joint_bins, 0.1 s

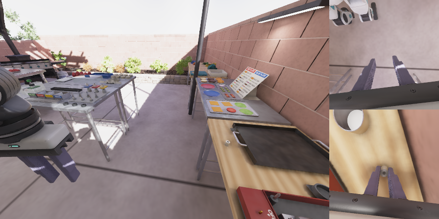R joints 99 134 -102 71 -94 83 -21, -23 -751 879, 0 0 -100, -65 -76 0, 21. L joints 115 68 -94 128 -71 99 -118, 330 270 1065, 0 0 -100, 0 100 0, 47. Torso joints 388. Base. Camera 160 -3 1380, 85 -3 -52, -3 -100 0

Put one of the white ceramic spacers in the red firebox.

124 125 131 138 129 131 140 0 128 128 128 128 128 128 128 93 128 128 128 128
